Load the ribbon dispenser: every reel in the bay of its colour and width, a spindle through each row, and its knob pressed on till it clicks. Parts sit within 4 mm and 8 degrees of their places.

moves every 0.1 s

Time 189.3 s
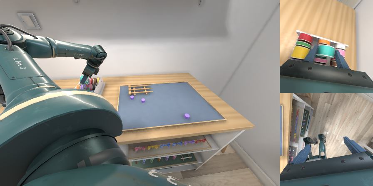C537 R618520227500600500567500425110e593485159 L412571378433574502489487598056e412511314 E549537

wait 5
L501500499
hold
hold
hold
L500503500
L500507500
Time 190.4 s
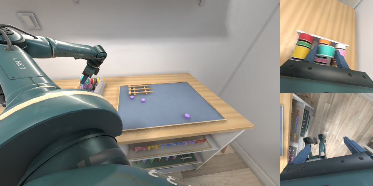C537 R618520227500600500567500425110e593485159 L412571377433574502489487598056e412511314 E549537

L500512500
L500515500
L500517500
L500517500
L500516500
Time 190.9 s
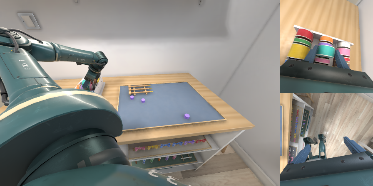C537 R618520227500600500567500425110e593485159 L412579377433574502489487598056e412513316 E549537

L500514500
L500512500
L500510500
L500508500
L500506500
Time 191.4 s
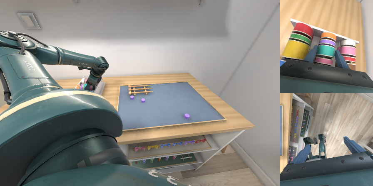C537 R618520227500600500567500425110e593485159 L412586377433574502489487598056e413515318 E549537

L500504500
hold
hold
L500501500500501500516
hold
L500501500500500500500
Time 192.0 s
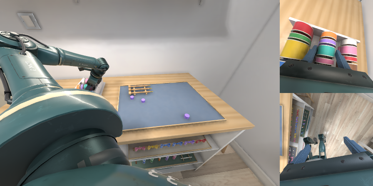C537 R618520227500600500567500425110e593485159 L412587377433574503490487599065e413515318 E549537

hold
hold
hold
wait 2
L500490500e498499497
L501478499e496496493
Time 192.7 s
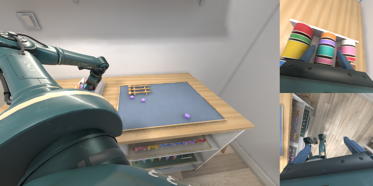C537 R618520227500600500567500425110e593485159 L412584377433574503490486599072e412515317 E549537

L503468494
L505464488
L508466481
L510472479
L509478483e500484487
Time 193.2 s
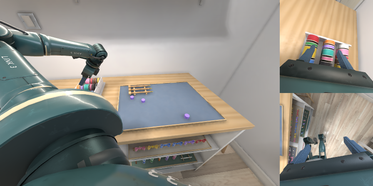C537 R618520227500600500567500425110e593485159 L416567369433574503490486599072e410507310 E549537

L505484489e504483491
L502492495e504488495
L501498498
hold
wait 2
L502501501501500499500
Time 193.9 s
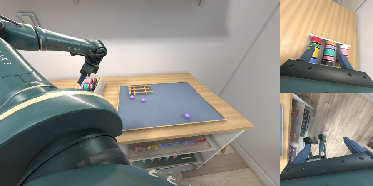C537 R618520227500600500567500425110e593485159 L417564367433574503489487599072e412503307 E549537

L508504504505500495500
L517508507511501491500e492508495
L527511509515501486500e489513494
L537510511519500481500e487517493
L545508511521500477500e486519492
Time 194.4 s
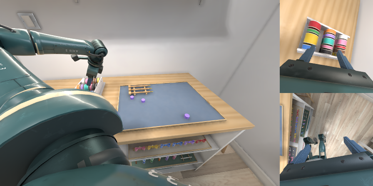C537 R618520227500600500567500425110e594485159 L428568371449584521485468593072e407508305 E549537

L552503510521500473500e486521492
L556497508520500471500e487523493
L556492506518500472500e489523495
L552489502515500474500e492520497
L544487499511501477500e494517497
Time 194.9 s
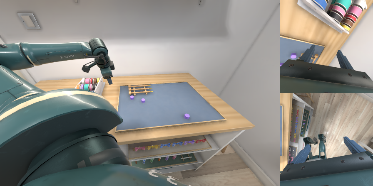C537 R618520227500600500567500425110e593485159 L457566375493585552463449578072e401519302 E549537

L531488498508501483500e495513497
L519493498505501490500
L508497499
L502500500500500499500
hold
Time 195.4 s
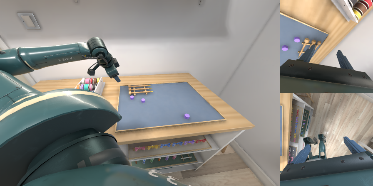C537 R618520227500600500567500425110e593485159 L467562374507581559455450574072e400523301 E549537

hold
hold
L500500500500500499500
L501500501499498497500
L503501503498495495500
L506502505497492492500
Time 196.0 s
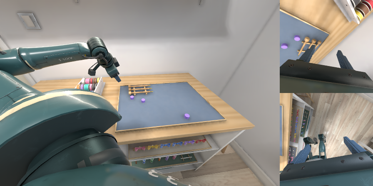C537 R618520227500600500567500425110e593485159 L467563375509581558450453573072e400523302 E549537

L509504507496490489500e503509511
L511504508495487486500e504511513
L514504509493485484500e506510515
L516505511492482482500e507512517
L519505512490480481500e509511519
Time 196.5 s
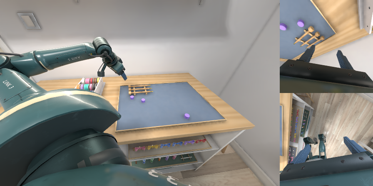C537 R618520227500600500567500425110e593485159 L474565380517584552423478560072e403528309 E549537

L521505512489478479500e511512520
L524506512487476478500e513512521
L527505513486475478500e516511523
L530505512484474478500e518512524
L532503511482473478500e520511524
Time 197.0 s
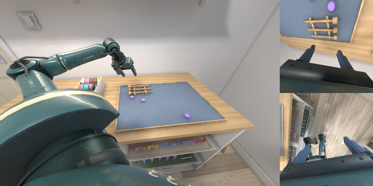C537 R618520227500600500567500425110e593485159 L488568386530586541405525519072e411535321 E549537

L534502511481472479500e522509523
L535502510480471480500
L537500509479471481500
L538498507478472483500
L538497506478472485500e528504521
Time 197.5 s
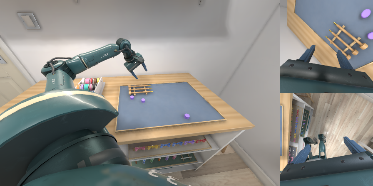C537 R618520227500600500567500425110e593485159 L507568392543586528427552456072e424539334 E549537

Re501499499 L537496505479473486500e528500517
Re501501500 L537495504479474487500e527498515
L536493503479475489500e529499514
Re500501500 L534493501479476491500e527497512
L532493500481478492500e526494510
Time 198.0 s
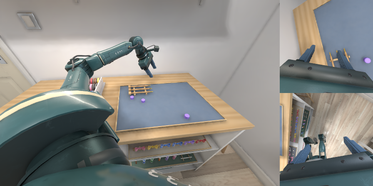C537 R618521227500600500567500425110e594485159 L527566394551584517471536411072e440539342 E549537

L530492499483480493500
L528492499484481494500
L524492499486484495500
L520493498488486496500
L517494498489488497500e514494503
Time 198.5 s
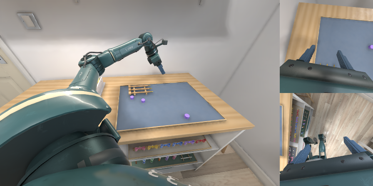C537 R618520227500600500567500425110e594485159 L541561393555582511505510401072e451537346 E549537

L514495499492491498500e511493502
L510495499494493498500
L506497499496495499500
hold
hold
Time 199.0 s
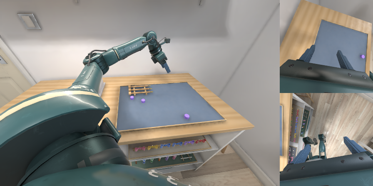C537 R618521227500600500567500425110e594485159 L546560393556582509517500401072e455535347 E549537

hold
hold
B499500500
B494503500
L500500500 B484509500
B473516500
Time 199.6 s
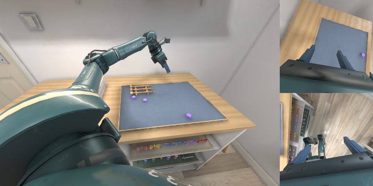C537 R618521227500600500567500425110e593485159 L546560393556582510516500401072e455535347 E549537

B463522500
B455527500
B449530499
B446532499
B446532499
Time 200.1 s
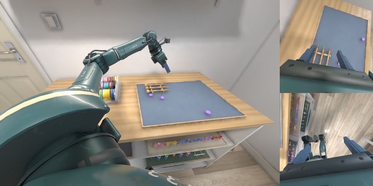C537 R618521227500600500567500425110e594485159 L546560393556582510517500401072e455535347 E549537

B448530500
B453527500
B459524500
B468519500
B479513500
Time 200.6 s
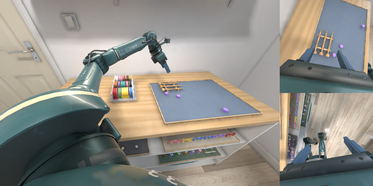C537 R618521227500600500567500425110e596485159 L546560393557582510516500401072e457535347 E549537

B490506500
hold
hold
hold
hold
hold
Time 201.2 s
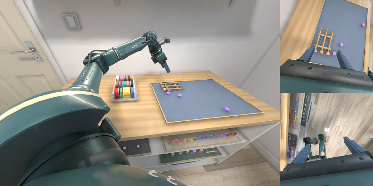C537 R618521227500600500567500425110e594485159 L546560393556582510516500401072e455535347 E549537

hold
L499509497500500500460
L499520494500500500460
L498530492500500500460
L498536490
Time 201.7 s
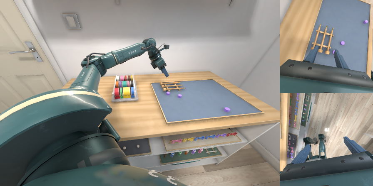C537 R618521227500600500567500425110e594485159 L545569390556582510516500401048e452538347 E549537

L497538489
L497535491
L498528493
L499520495
L500510498
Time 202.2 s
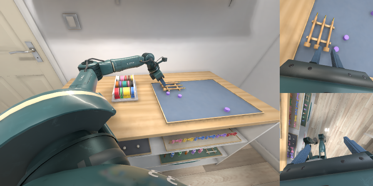C537 R618521227500600500567500425110e594485159 L544585386556582510516500401031e447543345 E549537

L500503500
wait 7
L501500500
hold
hold
hold
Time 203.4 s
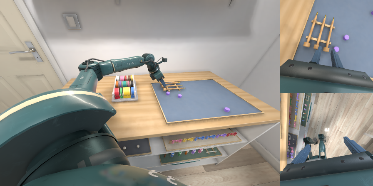C537 R618521227500600500567500425110e594485159 L544585386556582509516500401031e448543345 E549537

L502507499500502500500
L505515498500505499500
L504520498
L501520499500501500500
L500517500
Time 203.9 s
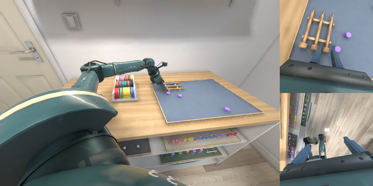C537 R618521227500600500567500425110e594485159 L546592385557582507512500401031e449545345 E549537

L500513500
L500508500
L500504500
L500502500
hold
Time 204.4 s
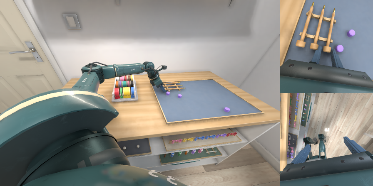C537 R618521227500600500567500425110e594485159 L546596386557582507512500401031e449546345 E549537

L500500500500500500469
hold
hold
hold
hold
hold
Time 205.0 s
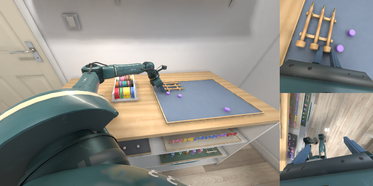C537 R618521227500600500567500425110e594485159 L546597386557582507512500401022e449546345 E549537

L499489500
L497477500
L486468503502500500500
L474465506503500501500
L463468508504500501500
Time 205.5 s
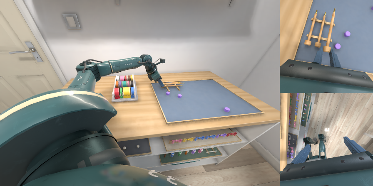C537 R618521227500600500567500425110e594485159 L540584387557582509512503401022e444543344 E549537

L456475508504500500500
L452479510504501500500
L450482510504501501500
L450485510504500501500
L449488511504500501500
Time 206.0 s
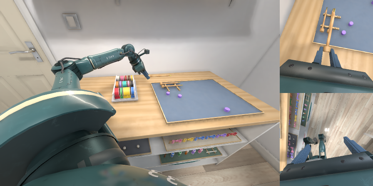C537 R618521227500600500567500425110e594485159 L514573392556581515512511401022e426540336 E549537

L449489511504500500500
L448490511504500500500
L447492511504500501500
L447493511504500501500e480500482
L448494511503500501500e483502483
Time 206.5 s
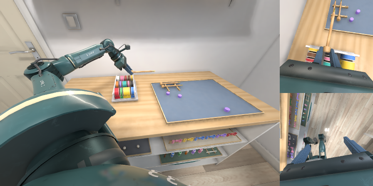C537 R618521227500600500567500425110e594485159 L485568397555580521511518402022e414538325 E549537

L448495511504500500500e485502485
L448496511504500500500e487502485
L447497511504499501500
L447499511504499501500
L448500511504500501500
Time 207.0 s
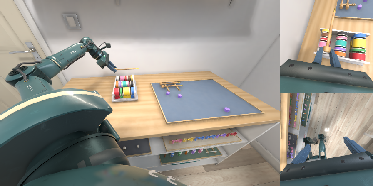C537 R618521227500600500567500425110e594485159 L457566403555579527512525404022e407539317 E549537

L452502511504500501500
L458505509503500500500
L468508506502500500500
L479509505502500501500
L490506503
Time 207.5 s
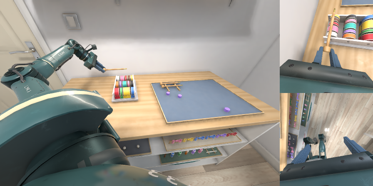C537 R618521227500600500567500425110e594485159 L437569407555578531511530405022e406539316 E549537

hold
L500500500500499500500
hold
hold
hold
hold
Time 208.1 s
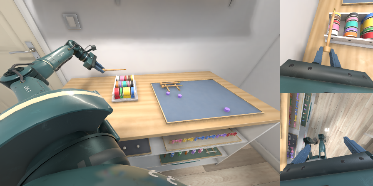C537 R618521227500600500567500425110e594485159 L436569407554578532511531405022e406539316 E549537

L490500499
L479501498
L468504496e497503498
L461508496e499505499
L459517496
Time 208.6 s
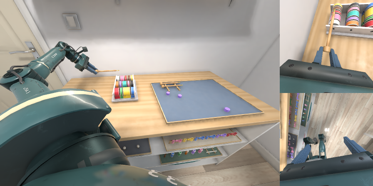C537 R618521227500600500567500425110e594485159 L423571406554578532511531405022e406540315 E549537

L462525496
L472532497500499500500
L484535499
L493530500
L499521500
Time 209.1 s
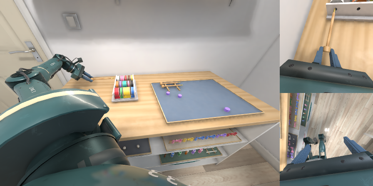C537 R618521227500600500567500425110e594485159 L410588404554578532512531406022e406542316 E549537

L504511501
L508504501
L510500501
L509500500
L508500501
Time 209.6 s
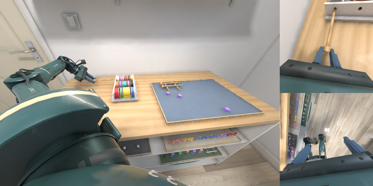C537 R618521227500600500567500425110e594485159 L414590405554578532512531406022e406542315 E549537

L507500501
L506500500
L503500500
hold
hold
L503499500500500500509
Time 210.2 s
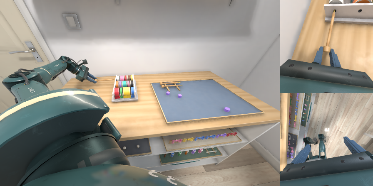C537 R618521227500600500567500425110e594485159 L417590405554578532512530406022e405542315 E549537

L507499501
L513500502e500504498
L521501502
L529500503
L534501503500500500509
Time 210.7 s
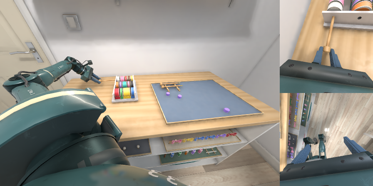C537 R618522227500600500567500425110e594486158 L426591406554578532512530406023e405544314 E549537

L537500504500500500500
L536500504
L535500504
L530500503
L524500502
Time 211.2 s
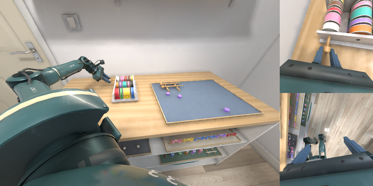C537 R618522227500600500567500425110e594486158 L445591408554578532512530406023e406542316 E549537

L517500502
L512500501
L509500501
L506500501
L503500500
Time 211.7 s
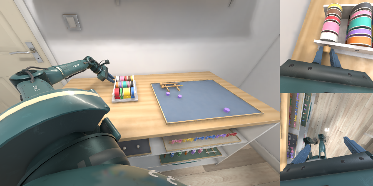C537 R618522227500600500567500425110e594486158 L451591409554578532512531406023e408542318 E549537

L501500500
hold
hold
L500500500500500500511
hold
hold
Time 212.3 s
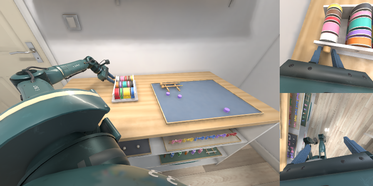C537 R618522227500600500567500425110e594486158 L451591409554578532512531406034e408542318 E549537

hold
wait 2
Re499505502 L496488498500500500497e497506497
L493476495
L500467494499500500500
L513465494497500500500
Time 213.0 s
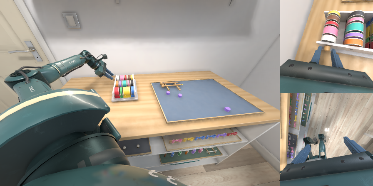C537 R618520227500600500567500425110e594485159 L450580407554578532512530405031e407541316 E549537

L531473494496500500500
L544482493495499499500
L552489493495499499500
L554494493496500499500
L554497493496500499500
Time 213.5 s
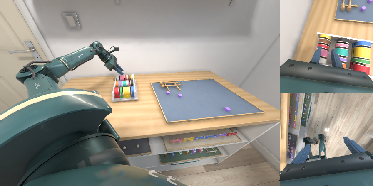C537 R618520227500600500567500425110e594485159 L473571404554580526513522403031e412539323 E549537

L554499493495500499500
L554500493495500499500
L554502493495500499500
L553503493496499499500
L553504493496499499500
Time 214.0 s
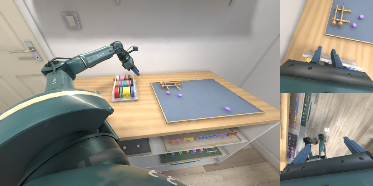C537 R618520227500600500567500425110e594485159 L502572400555581519515514402031e424539334 E549537

L553506493495500499500e531499519
Re501499499 L553508493495500499500e533497518
L552510493496499499500
L552511493496499499500
L547515494496500500500
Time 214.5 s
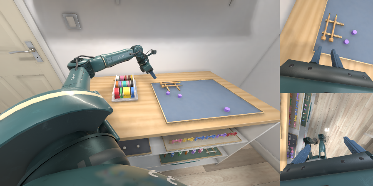C537 R618521227500600500567500425110e594485159 L531577397556582513516505401031e442539343 E549537

L540517495496500499500
L527518496497499499500
L516516498
L507510499499500500500
hold
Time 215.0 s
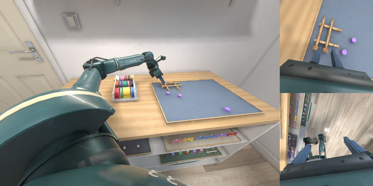C537 R618521227500600500567500425110e594485159 L544585395557582509516500401031e453542347 E549537

hold
hold
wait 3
L500507501500502500500
L500514501500504500500
L500519500500504500500
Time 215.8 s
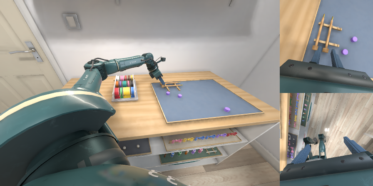C537 R618521227500600500567500425110e594485159 L545588396557582507513500401031e453543347 E549537

L500520500
L500517500
L500513500
L500508500
L500505500
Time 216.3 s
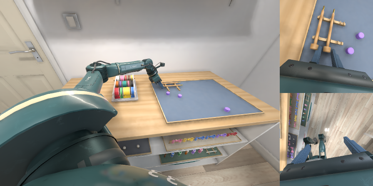C537 R618521227500600500567500425110e594485159 L545596396557582506511500401031e454546347 E549537

hold
hold
L500500500500500500469
hold
hold
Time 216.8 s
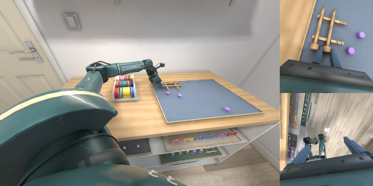C537 R618521227500600500567500425110e594485159 L544596396557582506511500401023e454546347 E549537

hold
hold
hold
L499488500
L496475500
L484466499
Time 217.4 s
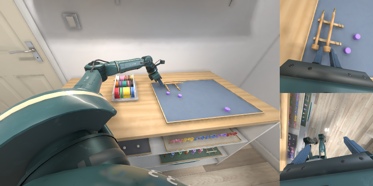C537 R618521227500600500567500425110e594485159 L543589395557582507511500401022e453544347 E549537

L471464497
L459468496500500500500
L453474496
L449479496
L447483496
